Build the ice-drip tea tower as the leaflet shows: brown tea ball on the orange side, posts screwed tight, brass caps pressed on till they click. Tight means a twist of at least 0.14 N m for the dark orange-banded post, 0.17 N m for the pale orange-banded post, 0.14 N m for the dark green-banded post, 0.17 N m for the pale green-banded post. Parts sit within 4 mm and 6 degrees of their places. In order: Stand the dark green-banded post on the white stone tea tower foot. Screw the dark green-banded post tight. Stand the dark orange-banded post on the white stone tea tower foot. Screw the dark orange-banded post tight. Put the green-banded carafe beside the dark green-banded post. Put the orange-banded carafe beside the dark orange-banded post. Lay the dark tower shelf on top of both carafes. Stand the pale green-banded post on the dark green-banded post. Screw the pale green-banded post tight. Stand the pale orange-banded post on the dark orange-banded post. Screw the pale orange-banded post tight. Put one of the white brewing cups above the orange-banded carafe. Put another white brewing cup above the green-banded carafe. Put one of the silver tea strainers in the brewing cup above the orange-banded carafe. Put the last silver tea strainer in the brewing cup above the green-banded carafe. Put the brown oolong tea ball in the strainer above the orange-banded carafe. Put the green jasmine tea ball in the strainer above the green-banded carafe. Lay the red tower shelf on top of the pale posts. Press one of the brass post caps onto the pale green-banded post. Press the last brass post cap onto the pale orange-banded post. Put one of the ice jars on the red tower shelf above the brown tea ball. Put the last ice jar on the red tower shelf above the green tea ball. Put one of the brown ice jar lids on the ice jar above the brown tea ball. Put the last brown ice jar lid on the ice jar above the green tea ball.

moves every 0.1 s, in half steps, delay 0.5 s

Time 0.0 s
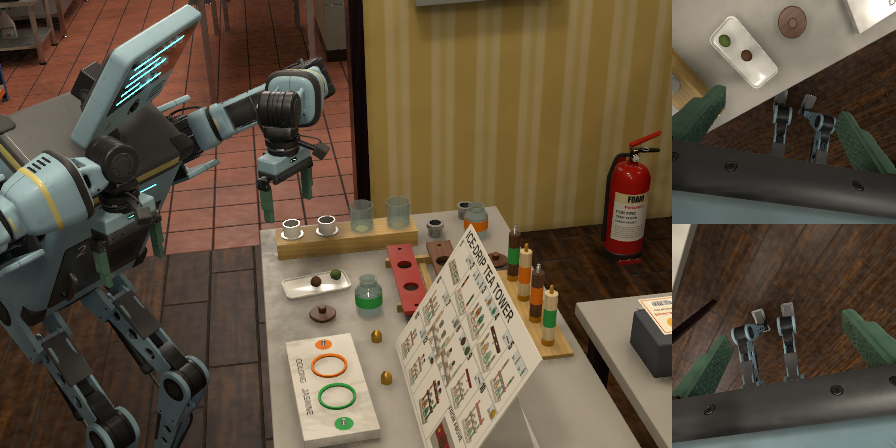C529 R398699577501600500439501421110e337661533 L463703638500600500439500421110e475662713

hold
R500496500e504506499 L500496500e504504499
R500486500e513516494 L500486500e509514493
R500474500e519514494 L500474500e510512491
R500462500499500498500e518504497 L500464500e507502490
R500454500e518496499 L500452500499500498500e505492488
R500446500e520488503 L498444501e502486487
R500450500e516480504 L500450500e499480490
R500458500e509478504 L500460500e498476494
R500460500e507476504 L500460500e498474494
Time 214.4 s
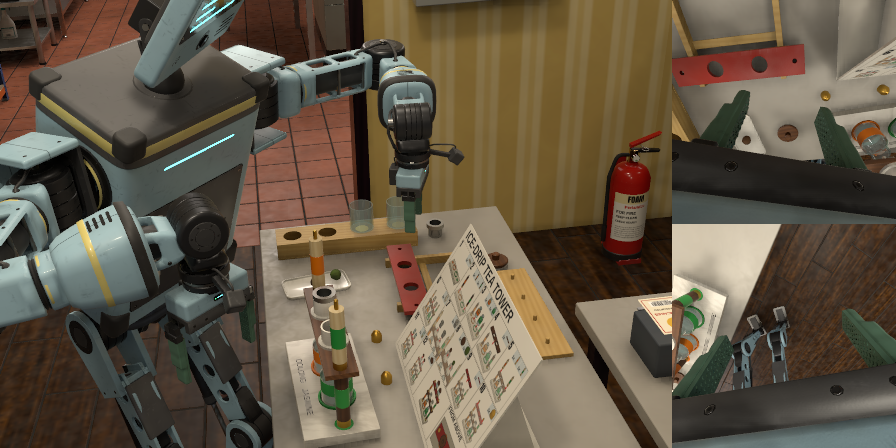C529 R447688494500600500432500426110e374643471 L530710633500600500479500402066e511651711

L527538607502482499500e453500532
L523540606502482499500
L518542605500482500500
L514544606500482500500
L512544605499482498500
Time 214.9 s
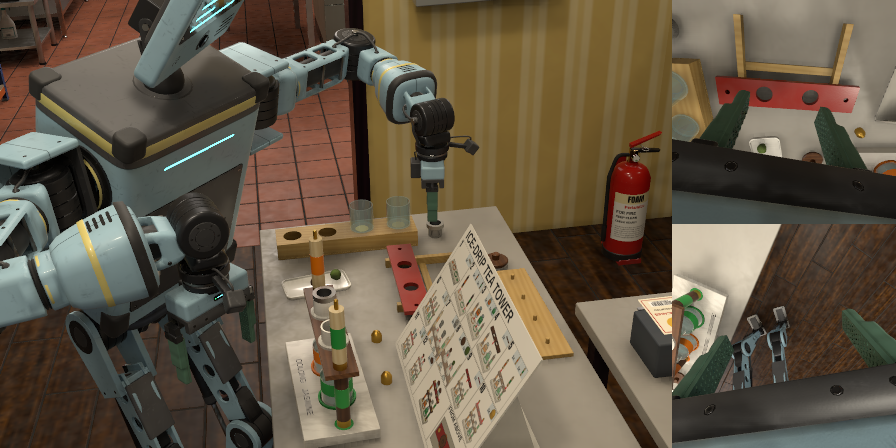C529 R447688494500600500432500426110e374643471 L541720661500600500496500400066e496649725

L508544597501484498500e480502510
L505540579502488499500e489504505
L503534555500492500500e498502501
L499526535500494500500e502500499
L500514516e502500499
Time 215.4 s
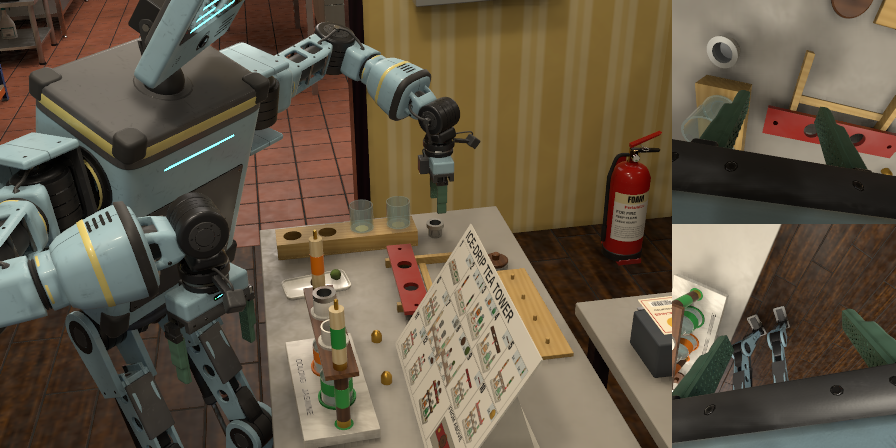C529 R447688494500600500432500426110e374643471 L547732690500600500513500401066e486647730

Le502500499
hold
hold
L498516501
L497536503
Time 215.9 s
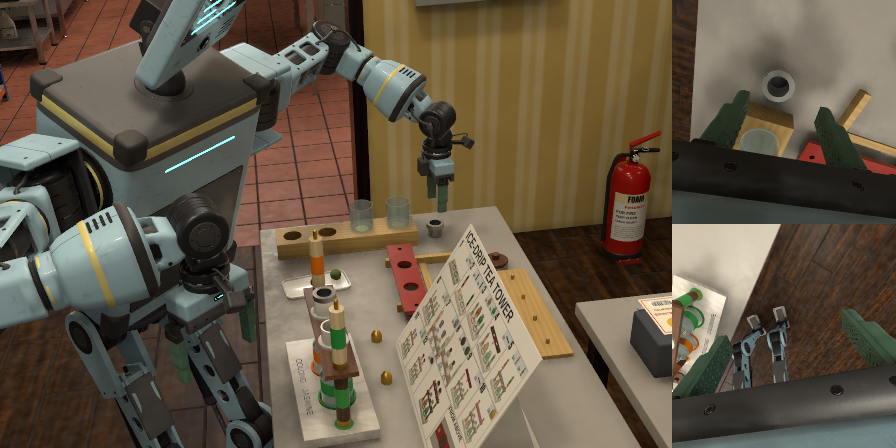C529 R447688494500600500432500426110e374643471 L548741707500600500522500403066e484647731

L497550503
L498556501
L500546500
L498532501
L498514501
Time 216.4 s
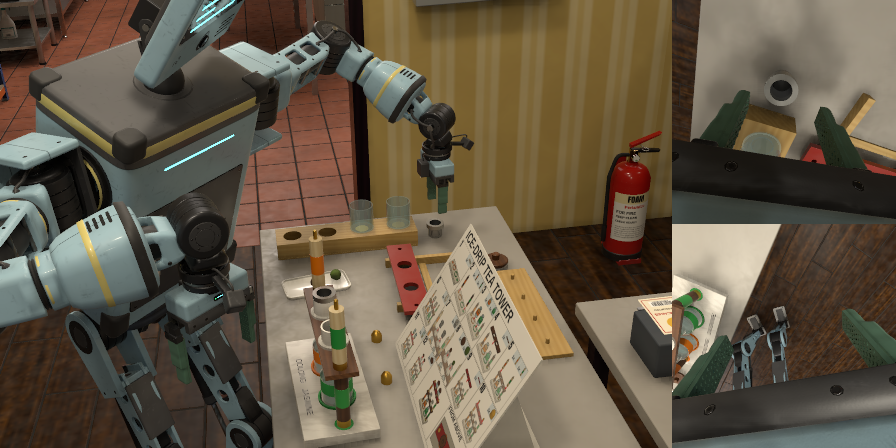C529 R447688494500600500432500426110e374643471 L547744707500600500522500403066e486648730

L500504500
hold
L500500500500500500472
hold
hold
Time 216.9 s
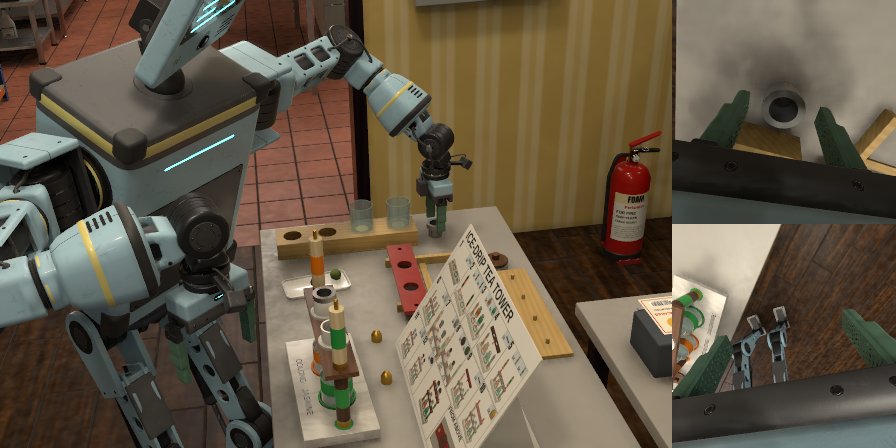C529 R447688494500600500432500426110e374643471 L547756707500600500522500403066e492650727

hold
hold
hold
L500500500500500500494
hold
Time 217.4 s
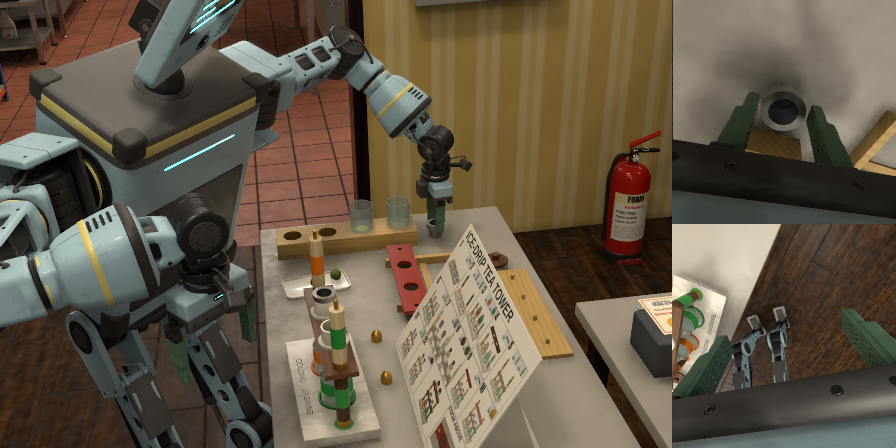C529 R447688494500600500432500426110e374643471 L547756707500600500523500403043e492650727

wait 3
L499480498
L498460494e471496516
L491442475500504500500
L483432453500508500500
L473432431501512502500
L466438414499514502500
L463446404498514501500e496502501
L463454404500514500500
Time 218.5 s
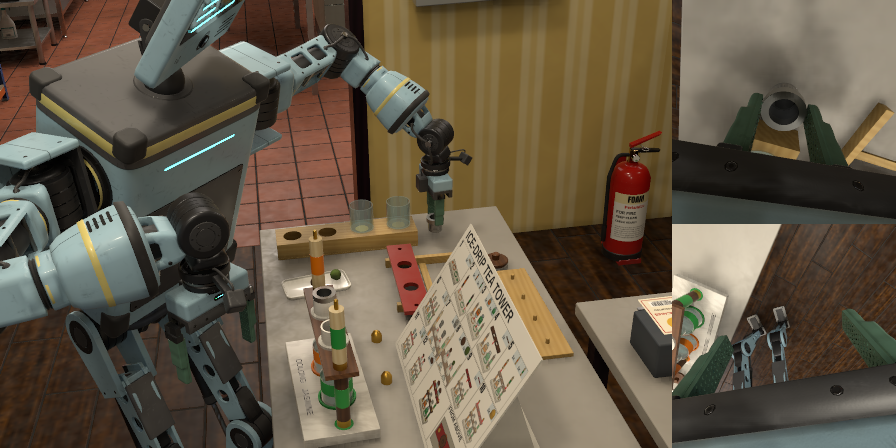C529 R447688494500600500432500426110e374643471 L546748705501600500521500402042e487649730

L462456400500516500500
L460460399499518502500
L460462399499518502500
L460464399500516500500
L462468398500516500500
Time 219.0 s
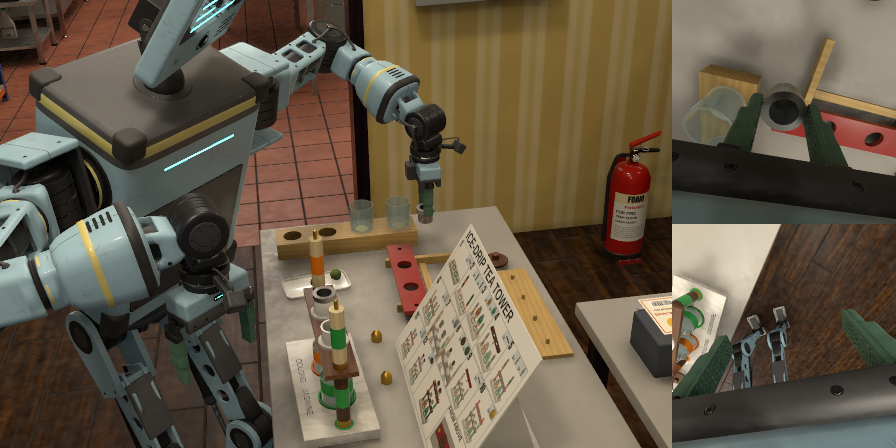C529 R447688494500600500432500426110e374643471 L537732682501600500509500400042e484647731

L461468397499516502500
L459470397499516502500
L459472397500516500500
L459472395500518500500e581508418
L459472397498518501500
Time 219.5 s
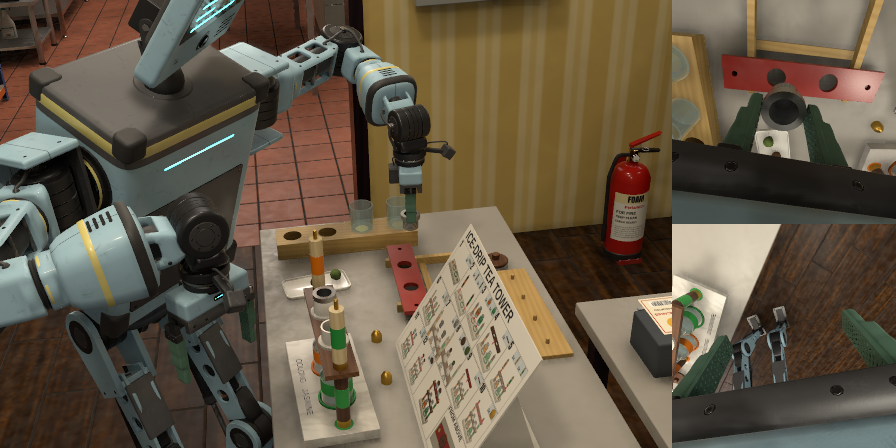C529 R447688494500600500432500426110e374643471 L526721655501600500492500400042e496649724

L461472397498516501500
L459476397501516502500
L459476395500518500500
L458476393498518501500e544492374
L459478397498516501500e532488375
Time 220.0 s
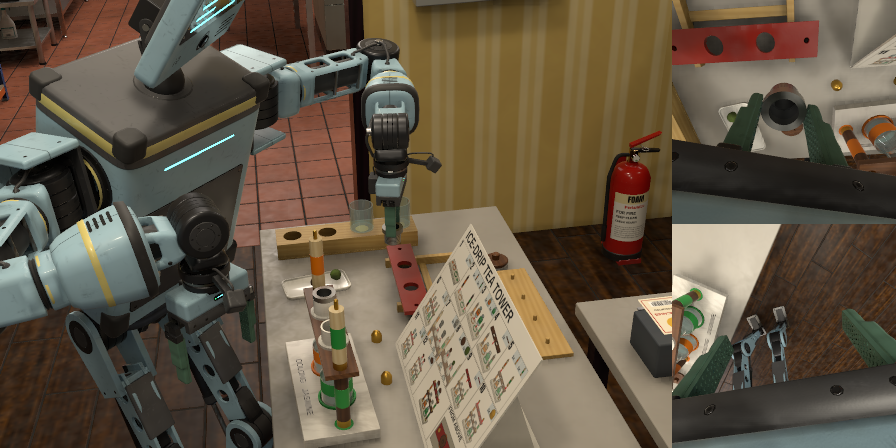C529 R447688494500600500432500426110e374643471 L515714629500600500478500402042e513652709

L459480395498516501500e521490372
L459482395500518500500
L461480397500518500500
L459484395498518501500
L459486395498516501500
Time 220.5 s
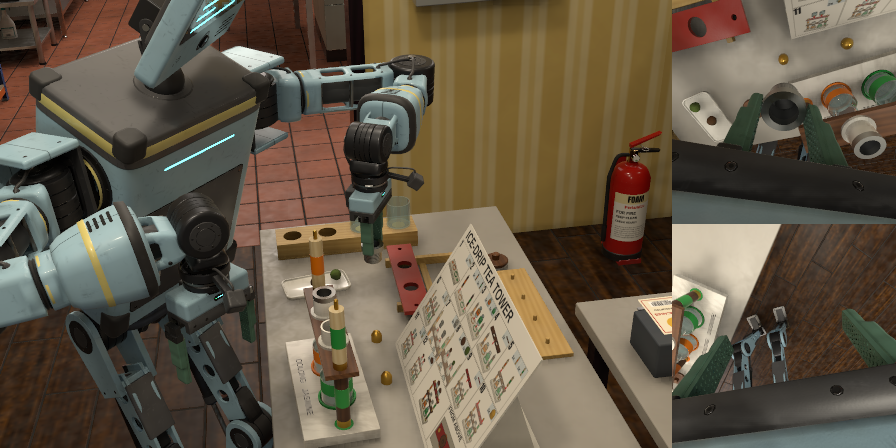C529 R447688494500600500432500426110e374643471 L503706598500600500461500408042e532651670

L461492403498514501500
L467496418498514501500e473492418
L477504440498510501500
L488510464498506499500
L493510483
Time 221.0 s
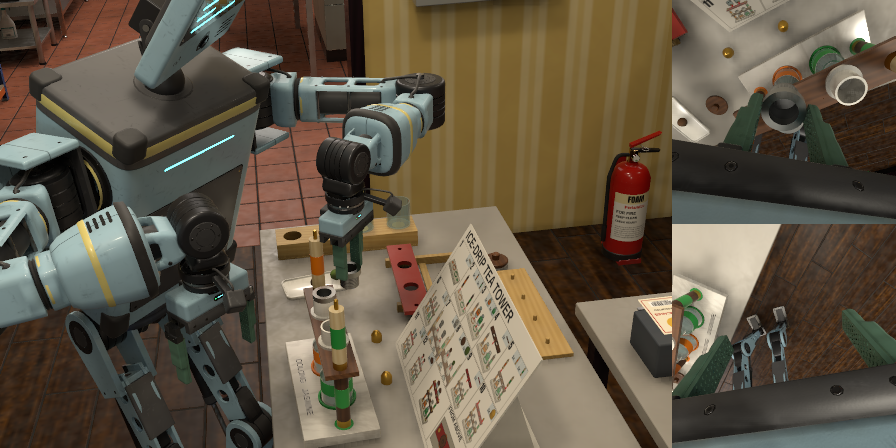C529 R447688494500600500432500426110e374643471 L492702571500600500448500415042e532649642

hold
hold
hold
L502516499502500501500
L502532499
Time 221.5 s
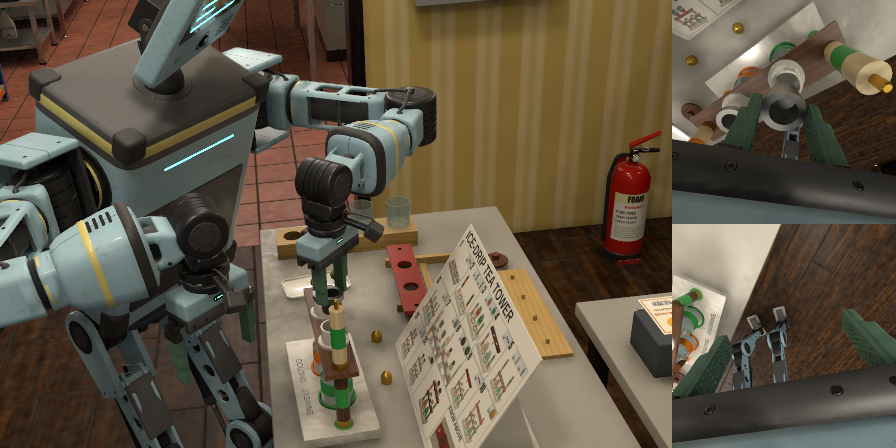C529 R447688494500600500432500426110e374643471 L485702554500600500440500420042e526649621

L500536500
L501534502
L501532502
L500532500
L498532501
L500522500
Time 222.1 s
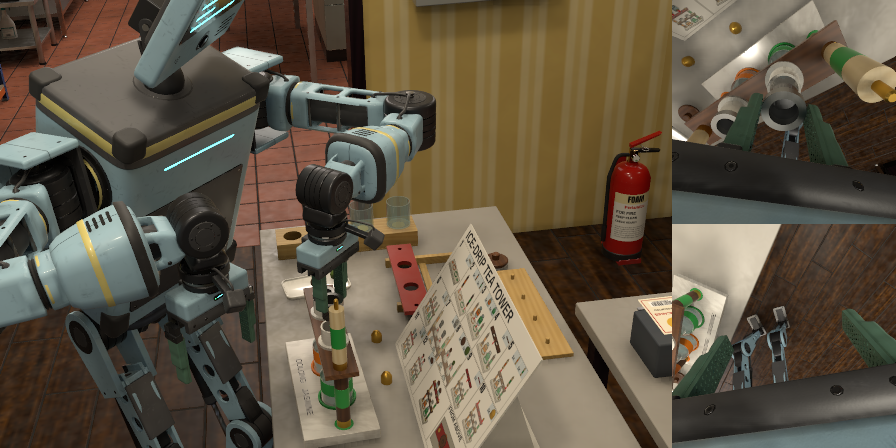C529 R447688494500600500432500426110e374643471 L485706554499600501440500420042e525651620

L500512500
hold
hold
L501502502500500500513
hold
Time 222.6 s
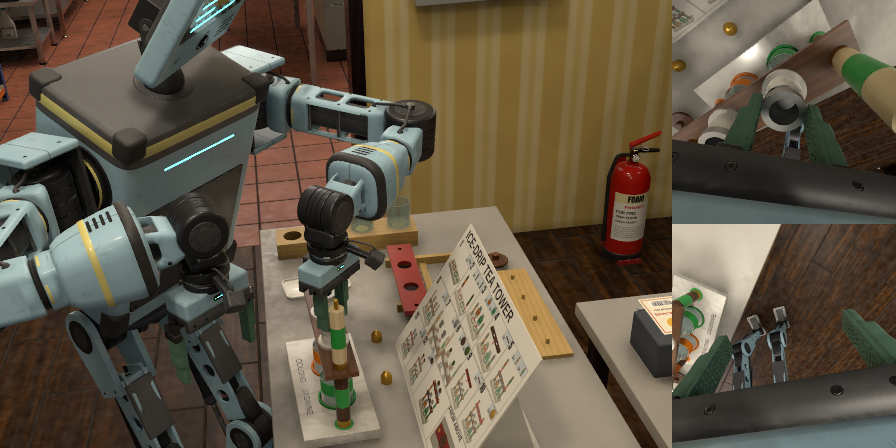C529 R447688494500600500432500426110e374643471 L485715554500600501440500420042e525656621

hold
hold
hold
hold
L499482498
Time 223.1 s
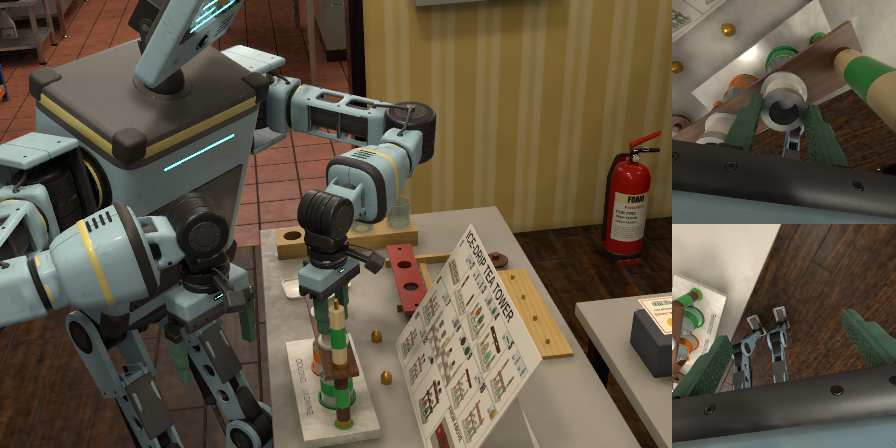C529 R447688494500600500432500426110e374643471 L485716554500600500440500420054e525657621

L499464498
L500458500
L500466500
L500480500
hold
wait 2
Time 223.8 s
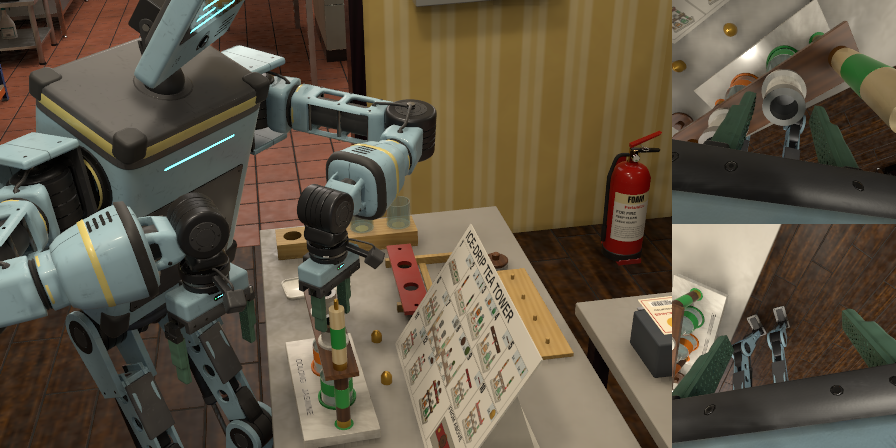C529 R447688494500600500432500426110e374643471 L485711554500600500440500420055e525654621

B499498500
B496494500
B492488499
B488481499
B485475499
B482471499
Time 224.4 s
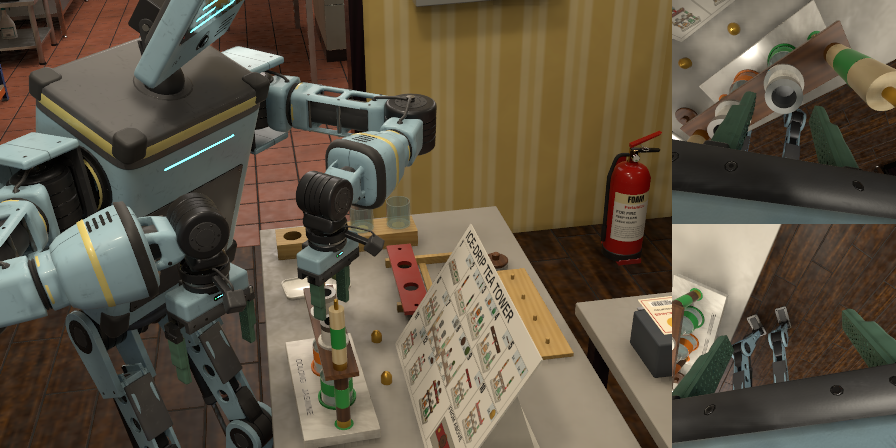C529 R447688494500600500432500426110e374643470 L485708554500600500440500420055e525652621

B480469499
B479467499
B479467498
B480468498
B482470499
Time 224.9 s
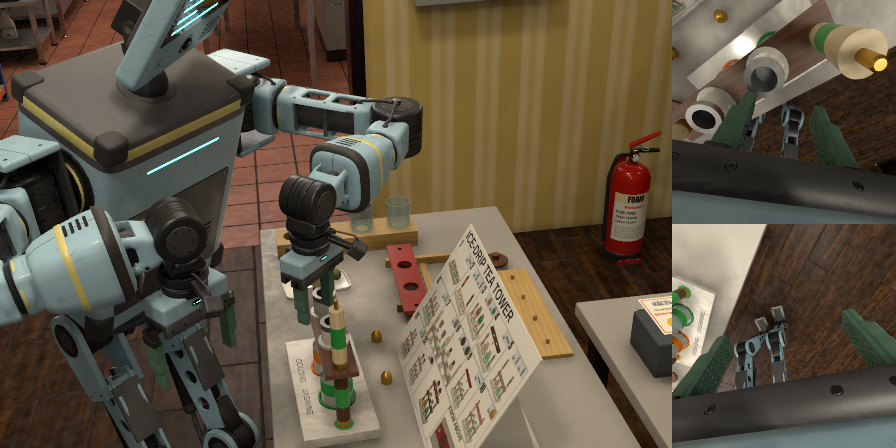C529 R436688489500600500432500426110e362643466 L475708550500600500439500420055e513652615

B484473499
B486478499
B490484499
B494490500
hold
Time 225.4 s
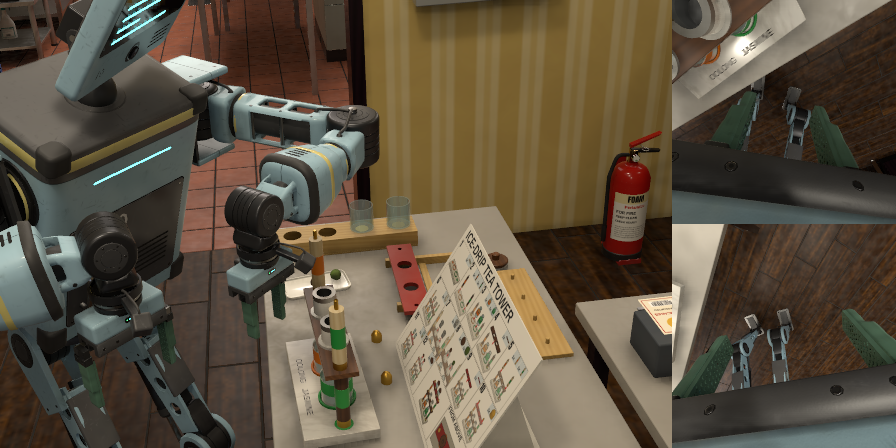C529 R415688481500600500432500427110e341643458 L454708541500600500439500421055e493652607

hold
hold
hold
hold
hold
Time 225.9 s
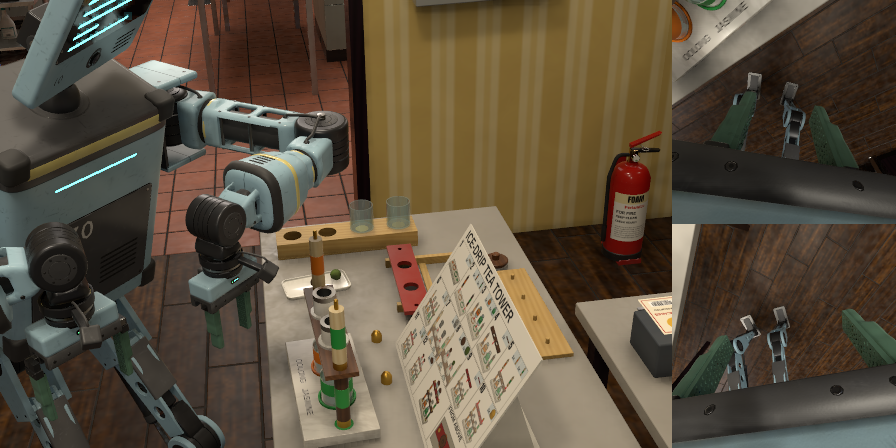C529 R405688477500600500432500427110e332643455 L443708537500600500439500421055e485652604

hold
L502498501500500500491
L515490508500498500500
L532484516500496500500
L556484530500492500500
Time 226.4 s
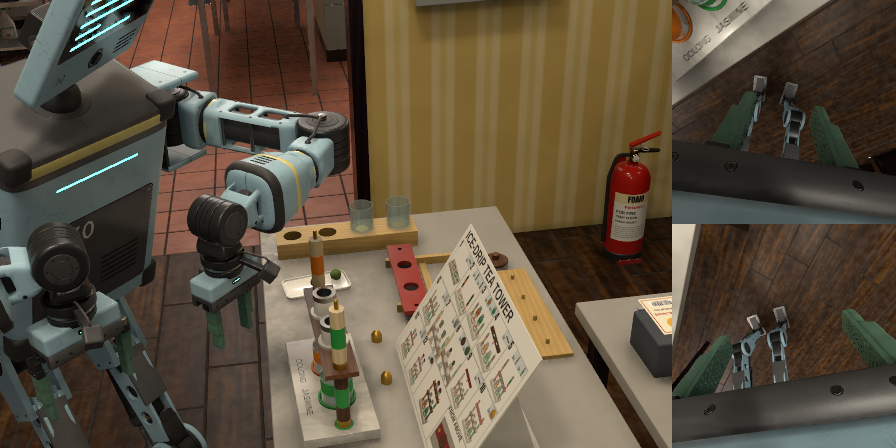C529 R405688477500600500432500427110e332643455 L444708537500600500439500421055e485652604

L579490544500490500500
L593494555500488500500
L595498562500486500500
L593504569500486500500
L588508575500484500500
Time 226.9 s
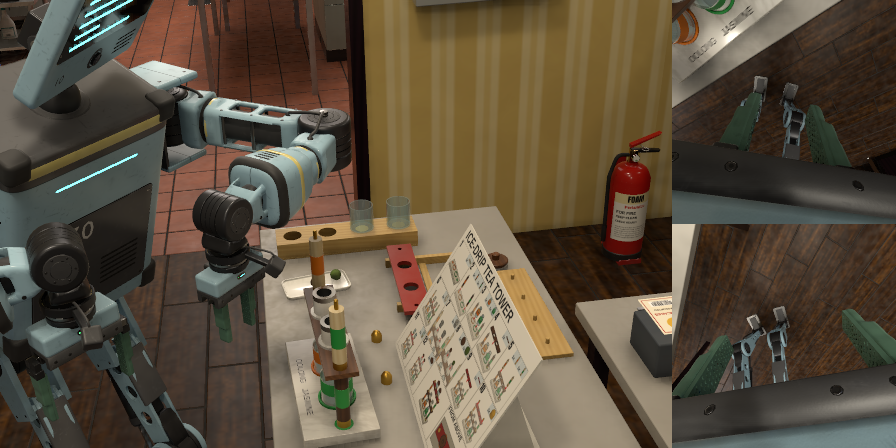C529 R405688477500600500432500427110e332643455 L449705540500600500440500420046e488651610

L583510580502484499500
L577512586502484499500e498496594
L566514593500482500500
L555516599500482500500
L542520603502482499500
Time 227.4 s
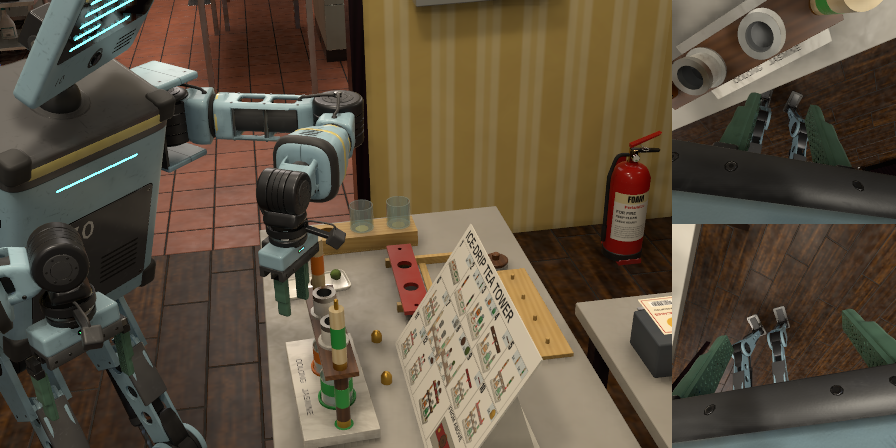C529 R405688477500600500432500427110e332643455 L474705556499600499451499413046e493652635

L533522607502482499500
L519526609500482500500
L505528611500482500500
L492528610502482499500
L481530609502482499500
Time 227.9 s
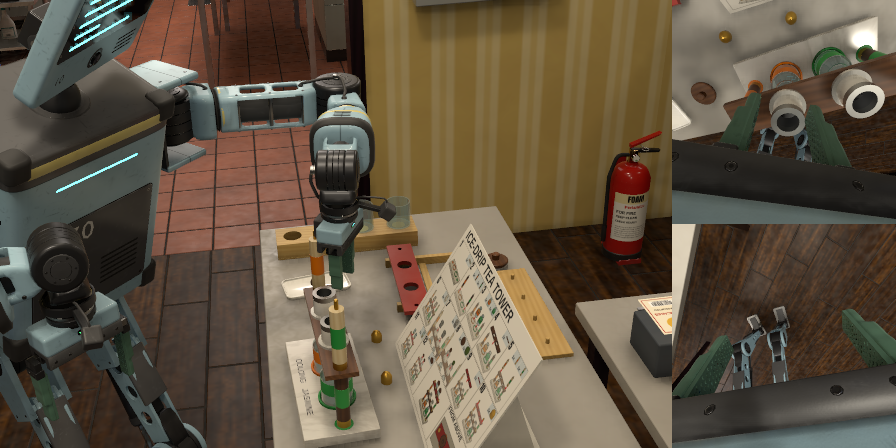C529 R405688477500600500432500427110e332643455 L493709582499600500466499406046e489652663

L470534608500484500500
L464536606500484500500
L458538601500486500500
L451542599500486500500
L446548594502486499500e417484559
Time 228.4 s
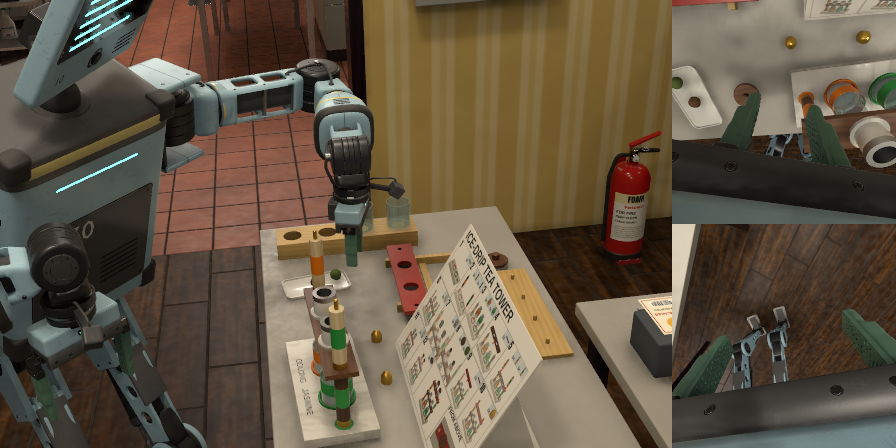C529 R405688478500600500432500427110e332643455 L495716612500600500483500401046e475653690

L447552586502488499500e422486549
L454556571500490500500
L459560560500492500500
L473554537
L488538516
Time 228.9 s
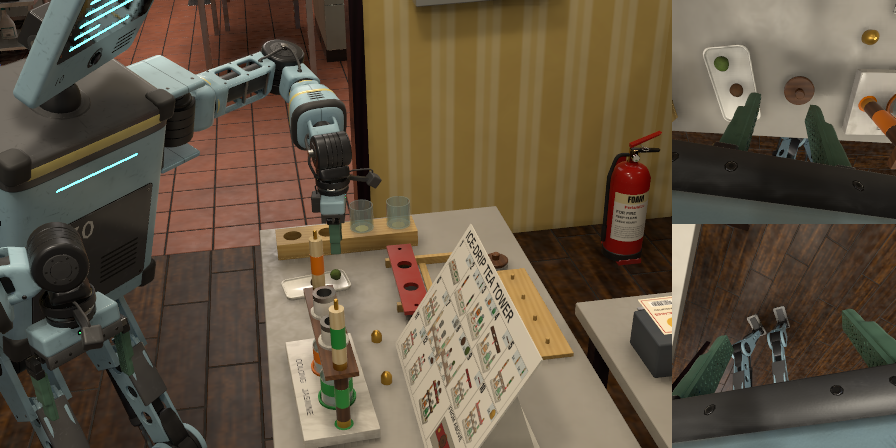C529 R405688477500600500432500427110e332643455 L484728641500600500498500400046e453648710

L497522505
hold
L500500500
hold
L500502500
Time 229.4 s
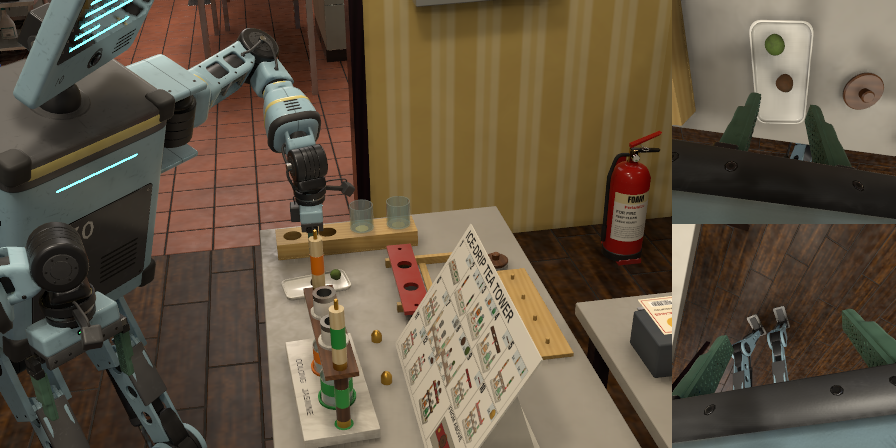C529 R405688477500600500432500427110e332643455 L474743656500600500505500400046e445645714

L501518496
L500538492
L500552494
L499558498
L499550498
L500534500
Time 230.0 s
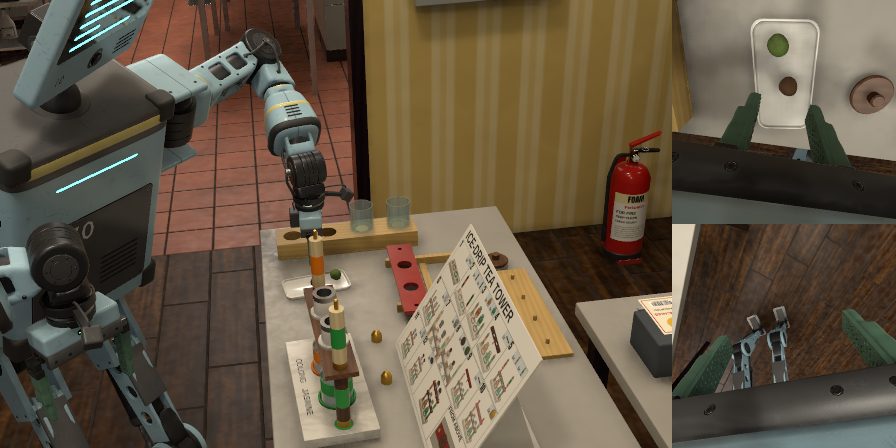C529 R405688477500600500432500427110e332643455 L474745656500600500505500400046e447646714

L498518501
hold
L500500500
L502500501501500502474
hold
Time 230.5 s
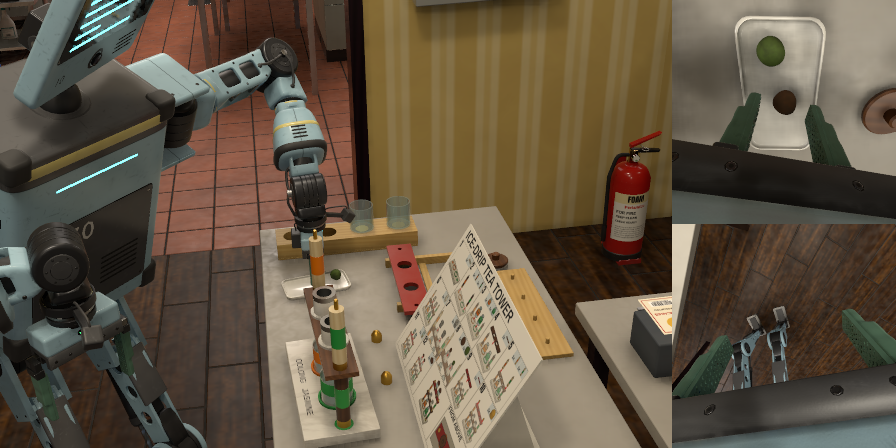C529 R405688477500600500432500427110e332643455 L474759655500600500505500400046e456650708

L500500500
hold
hold
L500500500500500500496
hold
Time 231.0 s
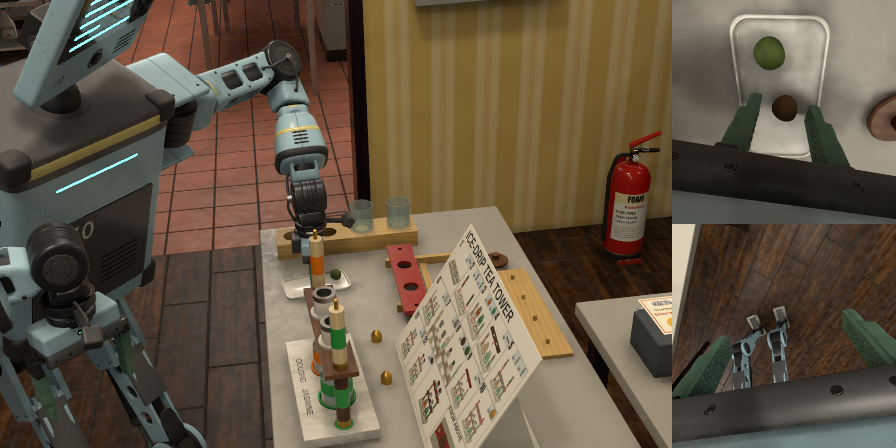C529 R405688477500600500432500427110e332643455 L474760655499600500505500400030e456651708

hold
L501480498
L505460495
L516444483500504500500
L532432468500508500500e490498507
L545428452500512500500
L552428442500516500500
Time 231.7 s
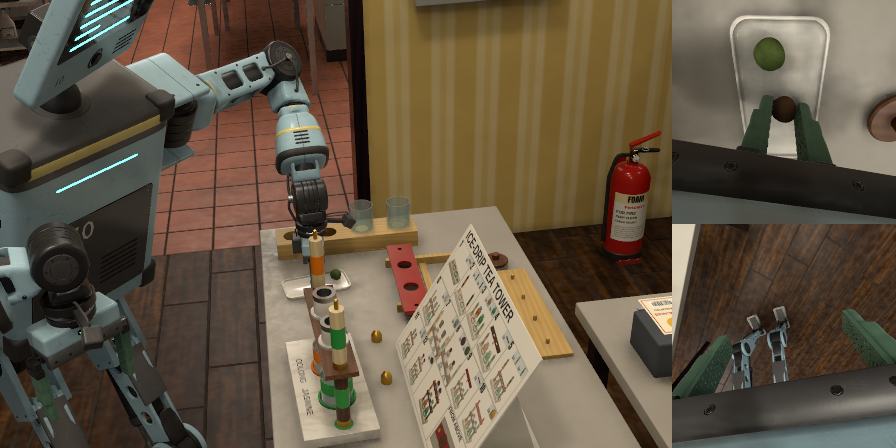C529 R405688477500600500432500427110e332643455 L474758655499600500505500400023e456650709

L551430431500518500500
L548434426500520500500
L543436423500520500500
L538436421500520500500
L528438417500522500500
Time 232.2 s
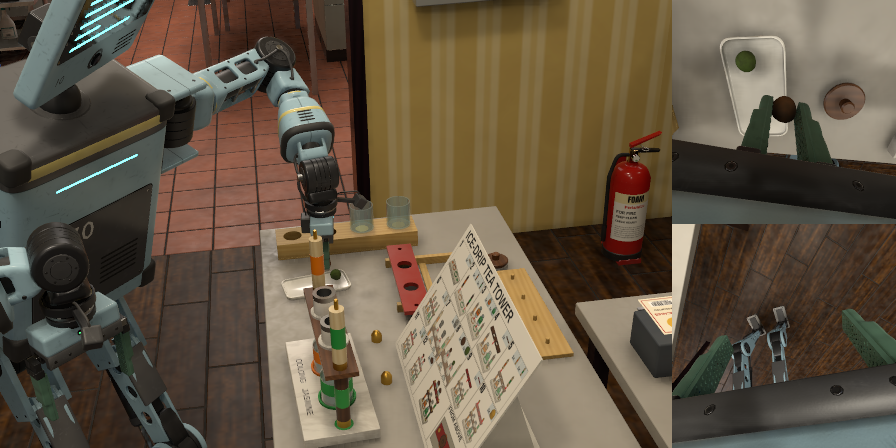C529 R405688477500600500432500427110e332643455 L483740645500600500496500400023e455650709

L520440411500522500500
L510442410500522500500e556490434
L501444410500524500500
L491448409500522500500
L479454406498522501500
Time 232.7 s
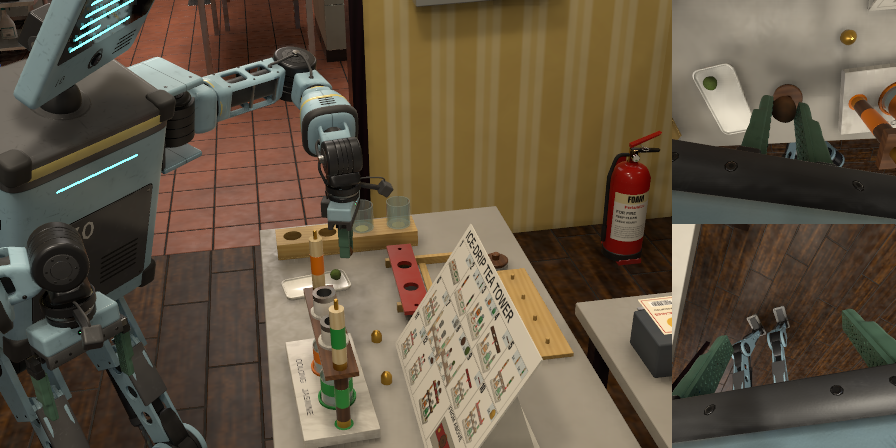C529 R405688477500600500432500427110e332643455 L494721623500600500476500403023e470652696

L471458406498522499500
L464462408500522500500
L459474416500520500500
L461490428500516500500
L469506451498512501500e511496451
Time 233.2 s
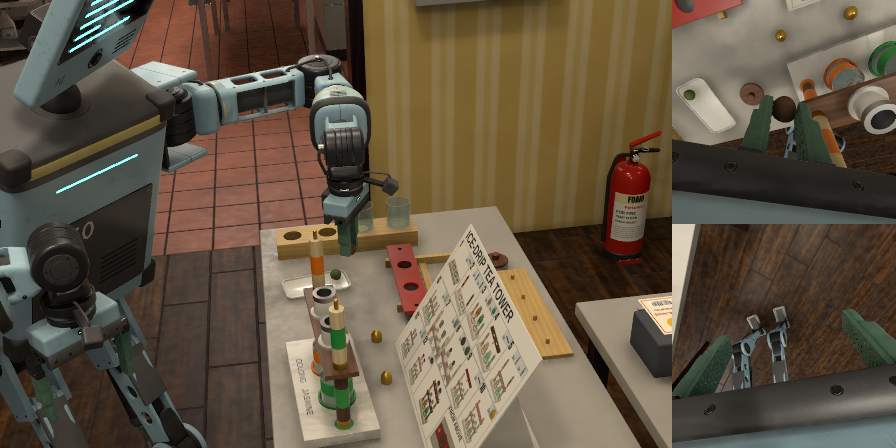C529 R405688477500600500432500427110e332643455 L492706598500600500456500410023e484650676

L482516474498506501500
L493512490
L499506498500502500500
L500500500
hold
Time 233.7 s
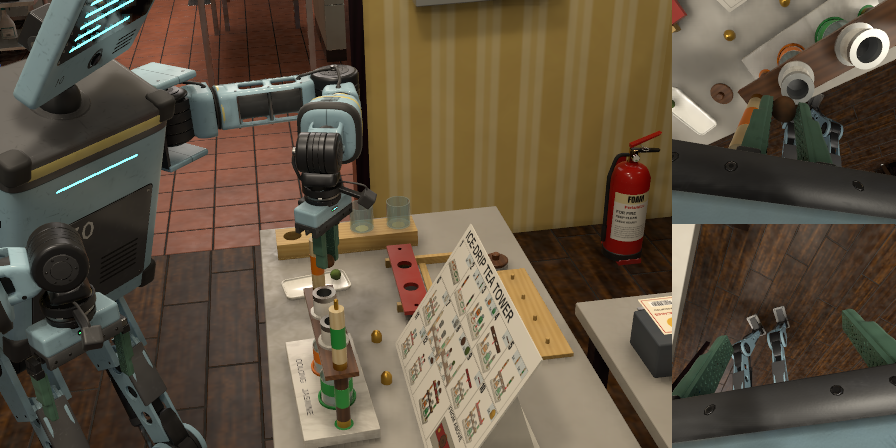C529 R405688477500600500432500427110e332643455 L482701578500600500441500419023e491648655

L500504500
L500520500
L499536498
L499538498
L500534500
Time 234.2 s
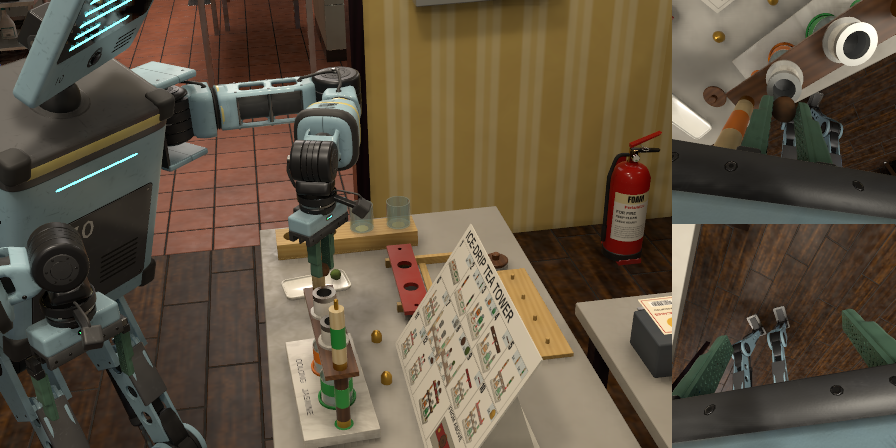C529 R405688477500600500432500427110e332643455 L481703576500600500440500420023e492648654

L501528502
L498520501
L500512500
L500504500
hold
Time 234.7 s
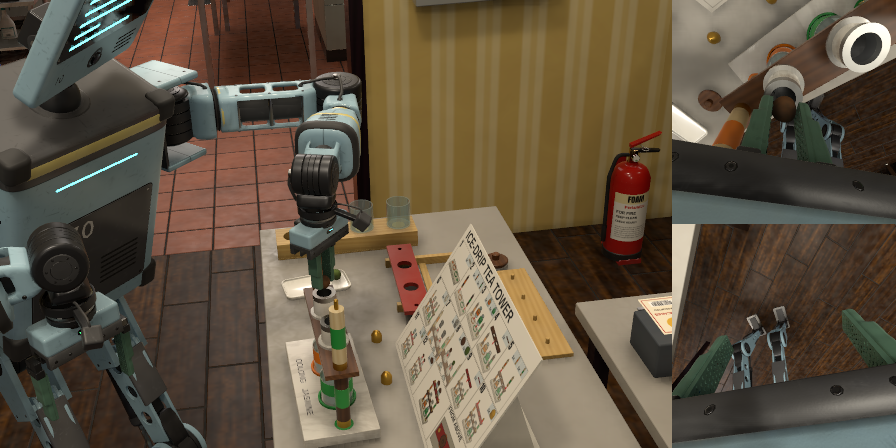C529 R405688477500600500432500427110e332643455 L481711576500600500440500420023e492652653

hold
L500498500500500500510
hold
L500500500
hold
hold
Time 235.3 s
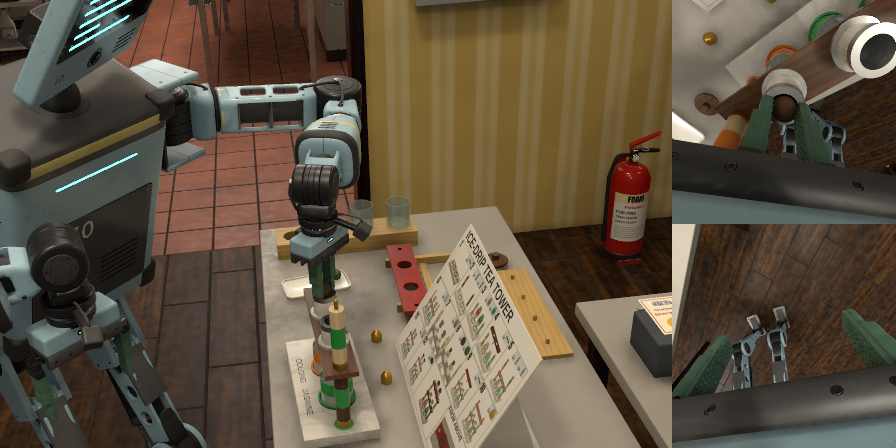C529 R405688477500600500432500427110e332643455 L481714576500600500440500420023e491653653

hold
L500482500
L500462500
L501438498
L499422498501498502513
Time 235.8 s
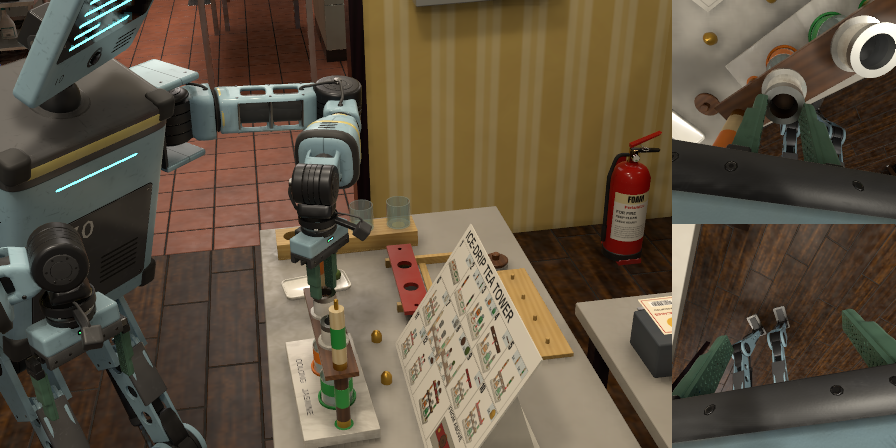C529 R405688477500600500432500427110e332643455 L481714576500600500440500420033e491653653

L500416500e499460498
L500420500e499460496
L500440500e499472496
L500462500
L502480499
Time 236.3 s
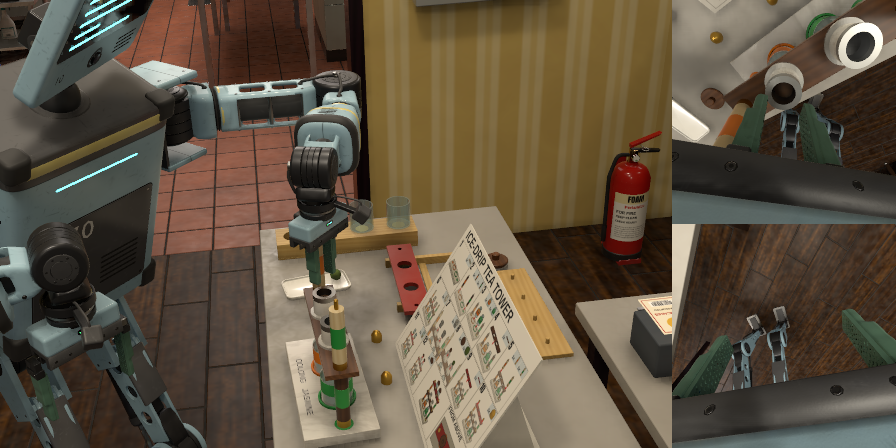C529 R405688477500600500432500427110e332643455 L481701576500600500440500420034e492648653

hold
hold
hold
B500502500
B499507500
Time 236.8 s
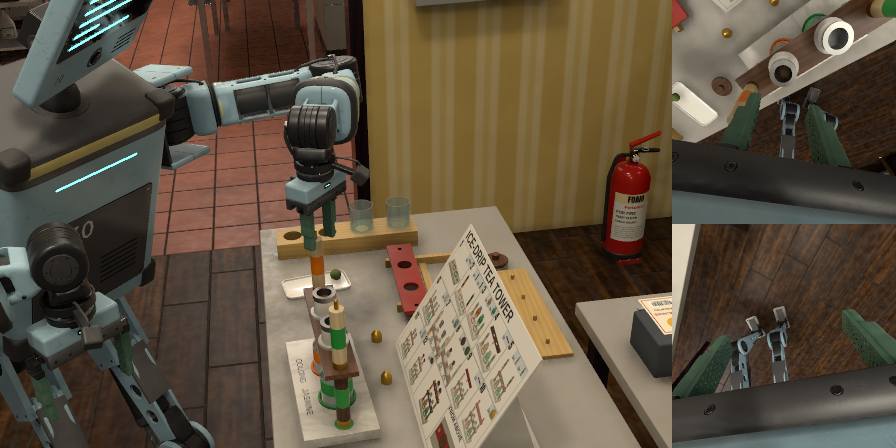C529 R405688477500600500432500427110e332643455 L481687576500600500440500420046e491641653

B498515500
B498522500
B497527500
B496530500
B496532500
B496531500
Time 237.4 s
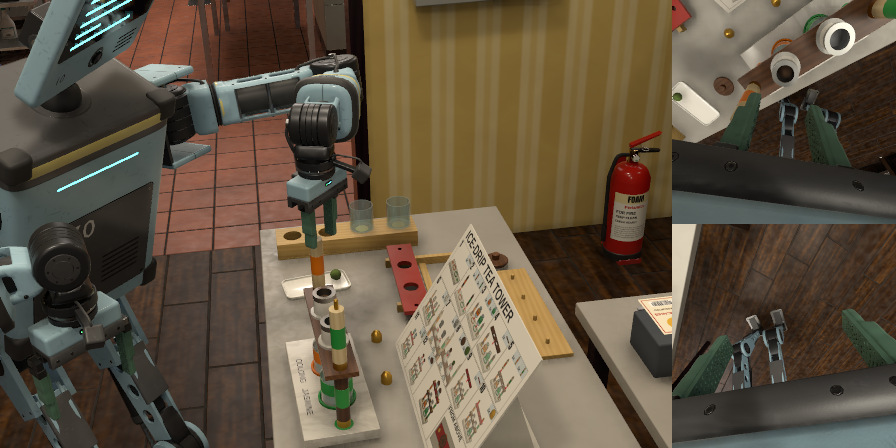C529 R406688479500600500432500427110e333643456 L482687577500600500440500420046e492641654

L500500500 B497527501
B498522501
B498517500
B499509500
hold
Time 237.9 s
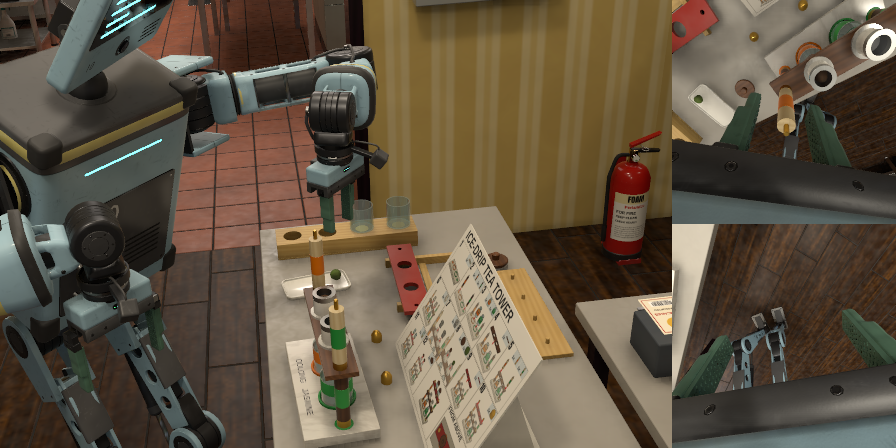C529 R415688495500600500432500427110e342643472 L491687593500600500440500420046e501641670

hold
hold
hold
hold
hold
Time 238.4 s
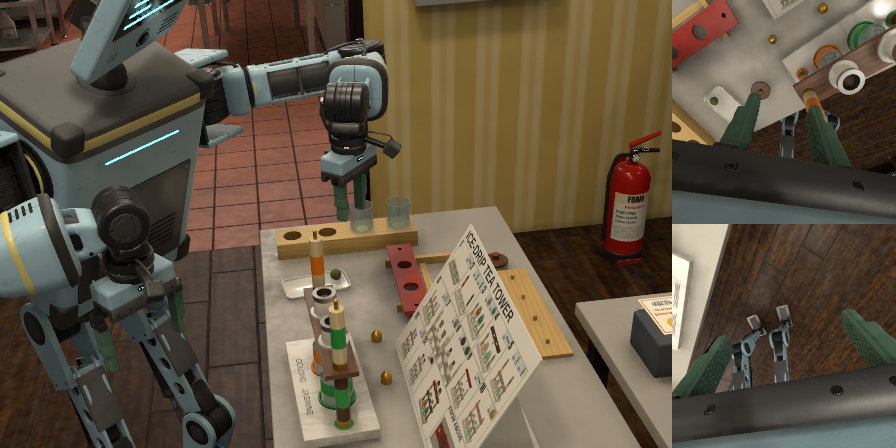C529 R420688502500600500432500427110e347643479 L495687600500600500440500420046e505641677

hold
hold
L498512515500498500500
L495528535500494500500
L491546555500492500500
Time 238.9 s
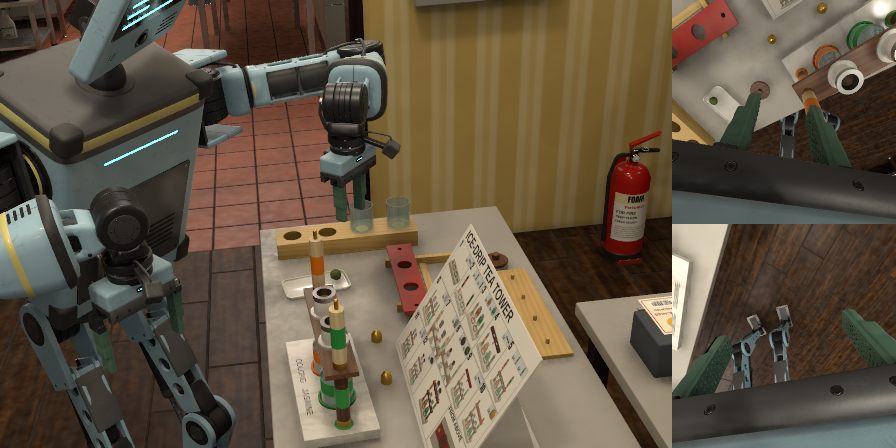C529 R419688501500600500432500427110e346643479 L495687600500600500440500420046e505641676

L487560572500490500500
L484570583500486500500
L483576588500486500500
L484576590500486500500
L486576589500486500500
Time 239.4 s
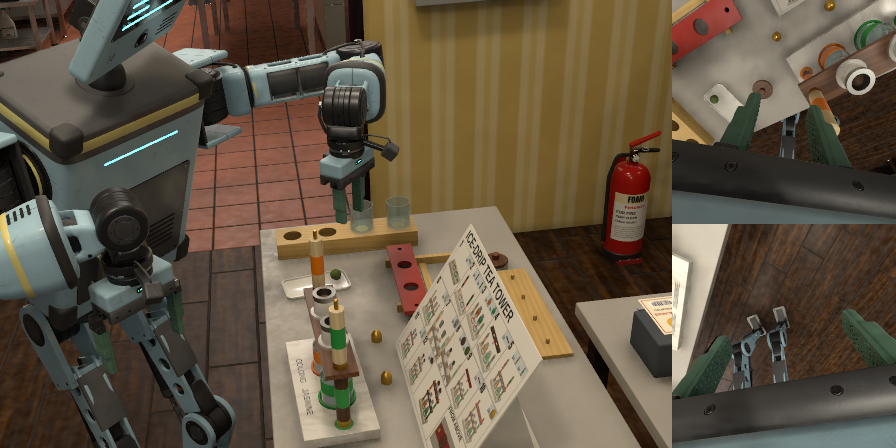C529 R419688501500600500432500427110e346643479 L494693607500600500443500418046e504644684

L486578589502486499500
L485576587502486499500
L484578590500486500500
L485578587500488500500
L485576581500488500500
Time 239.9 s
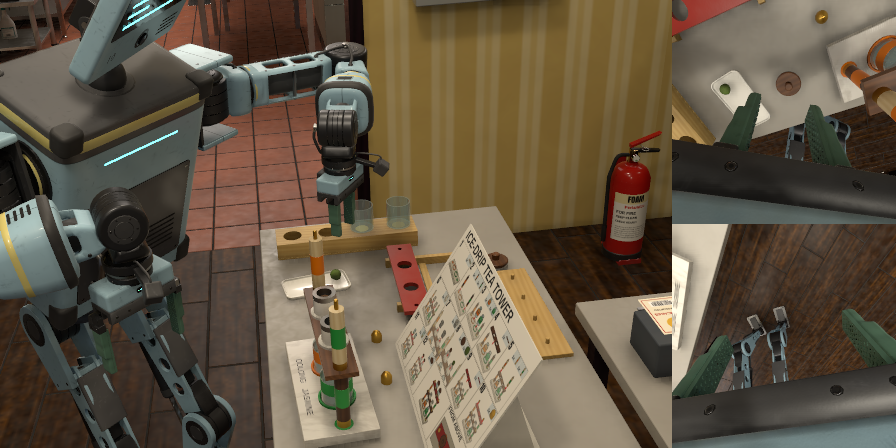C529 R419688501500600500432500427110e346643479 L490714631500600499455499411046e493652708

L488568568500490500500
L493552548500492500500
L496538528
L497520513500498500500
hold
